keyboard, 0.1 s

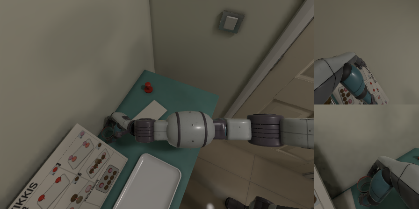R -264 729 286, -64 73 -23, -33 0 94, 45, tips 22 12 153, 21 100 154, 9 54 93. L -201 516 -260, -18 -11 98, 97 14 19, 119, tips 21 13 152, 30 -130 154, 6 -130 154. Base. Camera 767, -4 86 51, 100 4 0

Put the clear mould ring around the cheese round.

R> x6 thumb 0 1 0 index 0 -1 0
